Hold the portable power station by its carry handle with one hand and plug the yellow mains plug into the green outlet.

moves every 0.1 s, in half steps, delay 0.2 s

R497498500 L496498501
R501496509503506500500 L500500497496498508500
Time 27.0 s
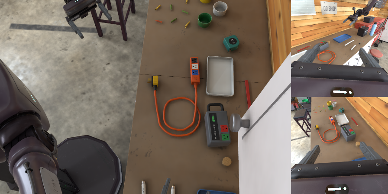C565 R520720277527550582595501468110e455628242 L446701410558517420419502441110e328695448

R506494523506514498500 L508502494490498517500
R513490540510524497500 L515504490484496529500
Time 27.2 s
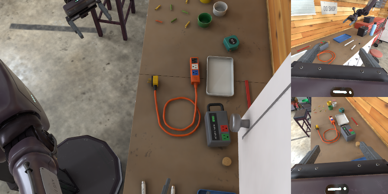C565 R520720278528549582594502466110e455628242 L447701410558517421419500441110e329696448

R520486552515532497460 L520506486477494541460
R524484561519534499460 L526508484474492550460
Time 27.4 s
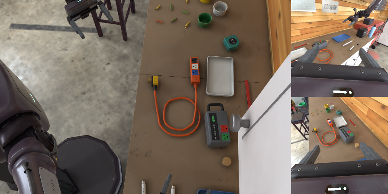C565 R522720282536546581591503458110e454627243 L449702409557518420421488440110e332697449

R527484569521536502460 L529510482475490557460
R529484575526534506460 L532510480477490561460
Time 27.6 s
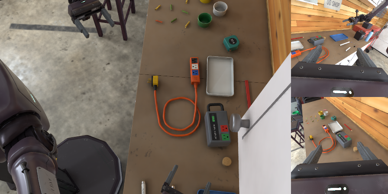C565 R525718288547540579585506447082e453626242 L452703407556521420427467440081e337699449

R527484579530528511473 L531512478478488562473
R526484582529522516500 L531514478482486564500
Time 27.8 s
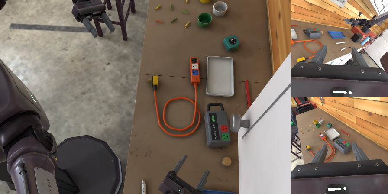C565 R529716297556534576577513437053e453627241 L455704405553526420440446442053e343700450

R525486583524518520500 L532514480486484564500
R523490584519514523500 L532514480490480561500
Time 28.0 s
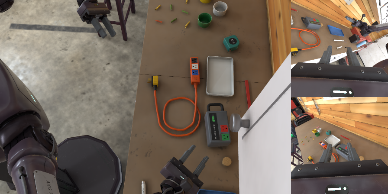C565 R532715306561529574570525433040e454631239 L459706403550533420458428444040e351700450

R523492584514512530500 L530516481495478562500e569472500
R522494585506510533500 L530518481500474562500e565450505
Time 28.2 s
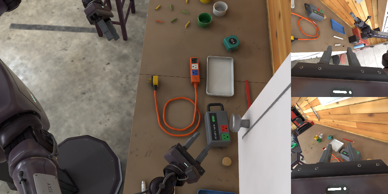C565 R535714316562529573563536432040e456633238 L464708401547541422481418445040e358699450

R520496584500510534500e526516509 L532518482503470559500e558436505
R519500575492510533500 L530518486506468553500e556442499
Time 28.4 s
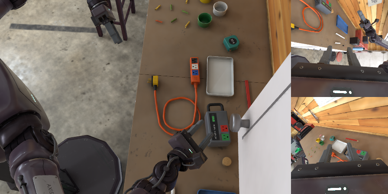C565 R538714325561534571556546430040e458635238 L467710399543552426506417445040e365694450

R516500564487510529500 L526516489507468544500e553450494
R515498556484510526500e543524523 L523514488508468539500e547448494
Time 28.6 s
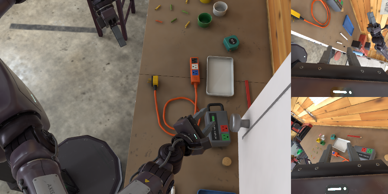C565 R541714334559544568547550427040e461637240 L471712397540562432530421446040e371687450

R513500550480512524500e549498548 L522512489512466533500e545450490
R512500548476512522500e552470576 L520514490514466530500e546454485
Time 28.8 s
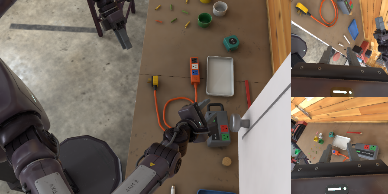C565 R543714341557553563539550423040e465640242 L474714396537569439548429449040e376681450

R510500552473512521500 L523516491515462528500e551456478
R513500560468516520500 L529516492517454527500e554446476
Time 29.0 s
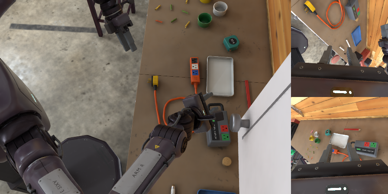C565 R545715345555563555530546417040e470637249 L477716394536577447562438452040e381676448

R515500566462518520500e539448659 L530518491520448525500e558432464
R514500564459516515500e534476655 L530518494524444520500e557436457
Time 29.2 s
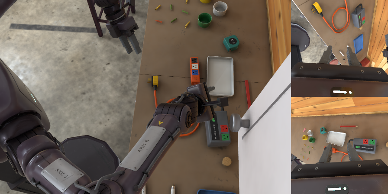C565 R547715351552573543522538410040e475629263 L481718393536584458576448461040e387671446

R512498555461516511500e529502641 L529516492524446513500e556442450
R510496545467514506500e537538606 L522512489520454508500e548452451
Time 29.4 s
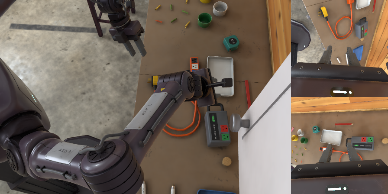C565 R549716359550582528514524404040e478626280 L485720393536590474587458474040e393663441

R507496534472510503500e548576574 L516508491516462506500e541458454
R505496524480508502500e547590555 L511506495512472503500e531462458
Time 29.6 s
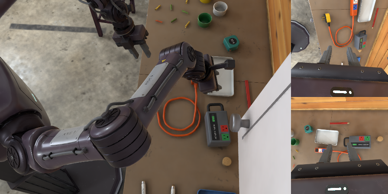C565 R551716364549586514508512401040e482630292 L488722392536592487592462487040e398658436

R501500512485508503500e536584543 L508504497508480501500e523468467
Re520554528 L502500499506488501500
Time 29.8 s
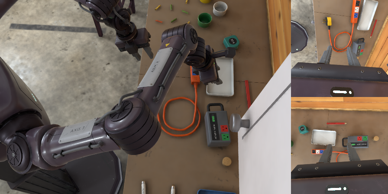C565 R552715367548588506505504400040e487639297 L490723392536593496593464496040e401653432

R494498499496502501500
hold
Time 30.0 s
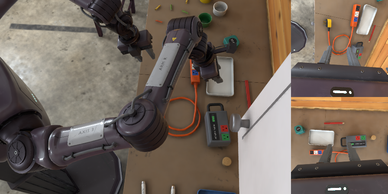C565 R552716367547588502503500400040e490645299 L491723391535594500594465500040e403651429

hold
hold
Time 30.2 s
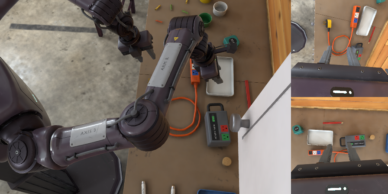C565 R552716367547588501502499400040e489646300 L490723391535594500594465500040e403651429

L497500500
hold
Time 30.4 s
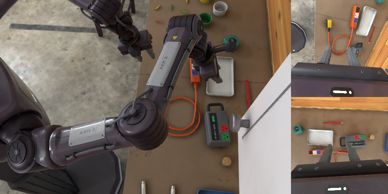C565 R552716367547588501503499400040e489645300 L490723392535594500594465500040e403651429

R493498500 L494500499
hold
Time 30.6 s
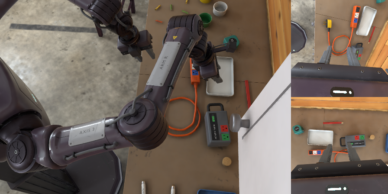C565 R552716367547588501503499400040e489645300 L490723391535594500594465500040e403651429

hold
hold
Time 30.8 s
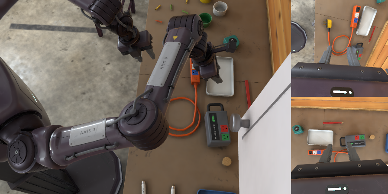C565 R551716368547588501503499400040e489645300 L490723391535594500594465500040e403651429

R497498500 L496498501
R497500500 L496500501
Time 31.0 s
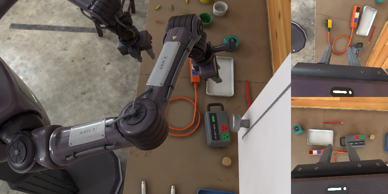C565 R551716368547588501503499400040e489645300 L490723391535594500594465500040e403651429

R497508500e502514506 L497508500e502510499
R496520501e502526506 L497520500e503522498
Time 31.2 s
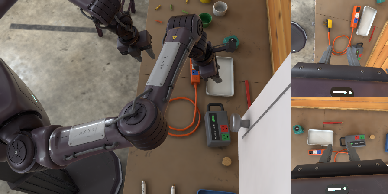C565 R551716368547588501503499400040e489645300 L490723391535594500594465500040e403651429

R496530501e500534507 L496530501e502534499
R497538500e500540507 L496538501e502540499
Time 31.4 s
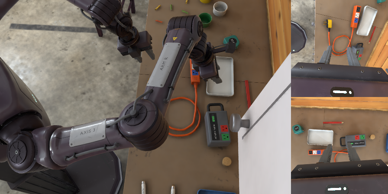C565 R551718368547588501503500400040e490648300 L490725391535594500594465500040e403653429

R497542500e500542507 L496544501e502544499
R497542500e500542507 L497544500e503544498
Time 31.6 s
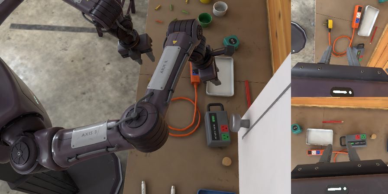C565 R551723368547588501503500400040e490652300 L490730391535594500594465500040e403657429

R496534501e500540507 L497536500e503540498
R494530499e500538507 L496530501e502536499
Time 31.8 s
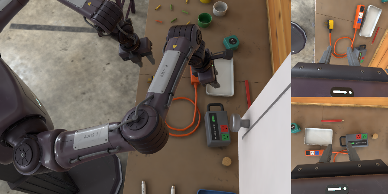C565 R552728368547588501503499400040e490656300 L490735391535594500594465500040e403662430

R494532499e500538507 L496534501e502538499
R496534501e500538507 L496536501e502538499
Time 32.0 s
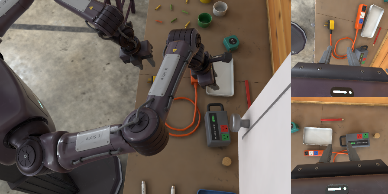C565 R551731368547588501503500400040e490660300 L490739391535594500594465500040e403666430

R497530500e500536507 L497530500e503534498
R497526500e499534508 L497526500e502532496
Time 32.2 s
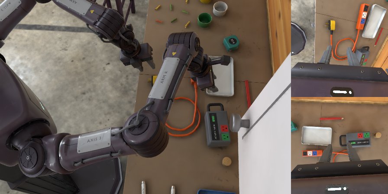C565 R551735368547588501503500400040e490664300 L490743391535594500594465500040e403670430

R497532500e499538508 L497532500e500538497
R496536501e500540507 L494536499e502542499
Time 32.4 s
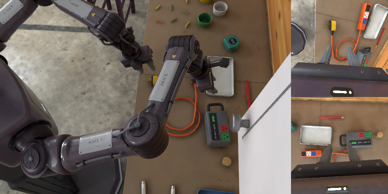C565 R551739368547588501503500400040e490668300 L490746391535594500594465500040e403673429

R496534501e500538507 L496536501e502538499
R496532501e499538506 L496534501e502536499
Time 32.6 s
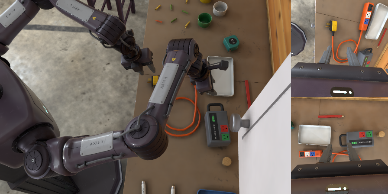C565 R551743368547588501503500400040e490672300 L490750391535594500594465500040e403678430

R497532500e499538506 L497532500e502538499
R497532500e499538506 L497532500e503536498
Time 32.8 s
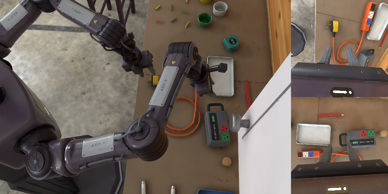C565 R551747368547588501503500400040e490676300 L490755391535594500594465500040e403681430

R496532498e499536506 L497532500e502536499
R494532499e499536506 L496532501e502538499
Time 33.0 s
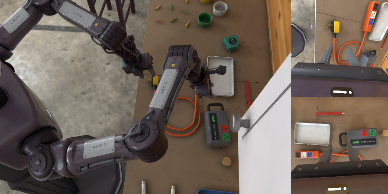C565 R551751368547588501503500400040e490680300 L490758391535594500594465500040e403685430

R496532501e500538507 L496534501e502538499
R497532502e500538507 L497532500e502536499
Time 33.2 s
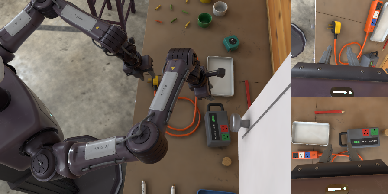C565 R551755367547588501503500400040e490683300 L490762391535594500594465500040e403689430

R497530500e500534507 L497530500e502534496
R497530500e499534506 L497530500e500534497
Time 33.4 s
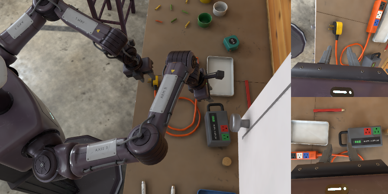C565 R551758368547588501503500400040e490687300 L490766391535594500594465500040e403693430

R496530501e499536506 L496530501e502536499
R496526501e499534506 L496528501e502534499
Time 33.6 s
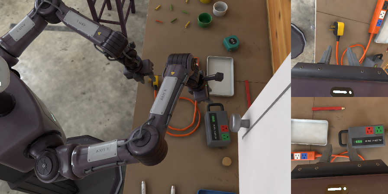C565 R551762368547588501503500400040e490691300 L490769391535594500594465500040e403696429

R497518500e497530507 L497520500e500528497
R497508500e497520507 L497508500e499518496
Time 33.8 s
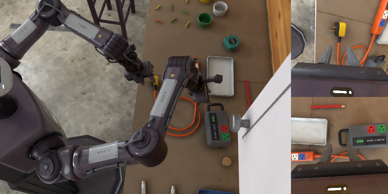C565 R551765368547588501503500400040e490694300 L490773391535594500594465500040e403700430

hold
hold
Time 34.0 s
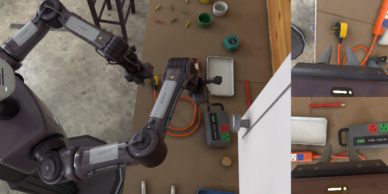C565 R551767368547588501503499400040e490697300 L490774391535594500594465500040e403702429

hold
hold
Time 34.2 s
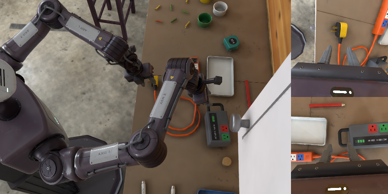C565 R551766368547588501503500400040e489696300 L490774391535594500594465500040e403702429

R504510499508500497484 L504514502500502500486
R510524497515500497500e504506478 L508528501498502501500
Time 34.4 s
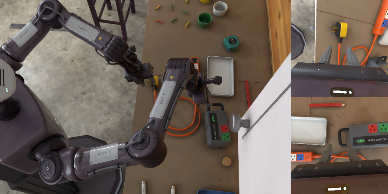C565 R551767368547588501503500400040e489696300 L490774391535594500594465500040e403702429

R518536494521502495500e504508468 L513538501500504503500
R522542497525502494500e506514464 L517546503500504503500
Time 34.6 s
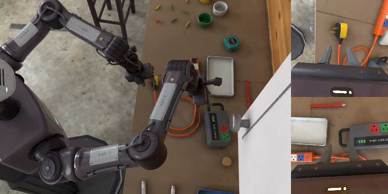C565 R553769367548588506503505400036e490697297 L491777392535594500594465499040e404703429

R523546501519500496500e508520480 L517546503
R522542504512500496500e507518503 L513542501500502500500
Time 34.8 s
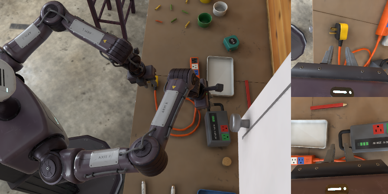C565 R556774367550586513502514401024e490698292 L493782392533594499594467498026e406706427

R517534507e503508518 L508534501
R512522506e500502524 L506526501
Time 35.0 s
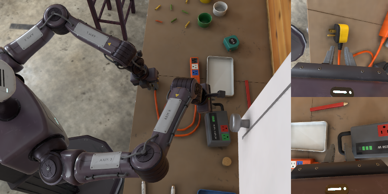C565 R559779367551584517502519402024e491700291 L495787392533594499594467497026e407708426

R504510502e501502519
L497502500
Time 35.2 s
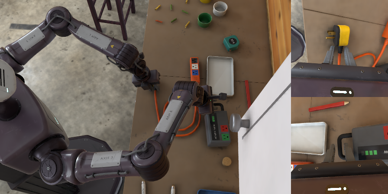C565 R560782368551584518502519402024e491700293 L496790392533594499594467497026e408710426

hold
R497498500500500500476 L497500500500500500474
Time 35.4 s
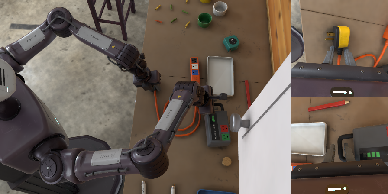C565 R561783368551584518502519402024e491700293 L497790392533594499594467497026e408710425

L497498500
L496498501
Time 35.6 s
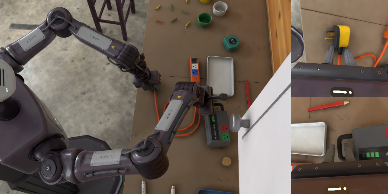C565 R561783368551584518502519402024e491700293 L497791392533594499594467497026e408710425

hold
hold
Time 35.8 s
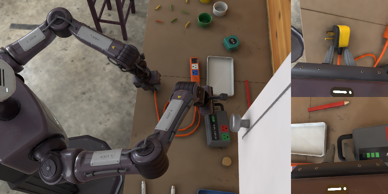C565 R561783368551584518502519402019e491700293 L496791392533594499594467497026e408710425

hold
hold
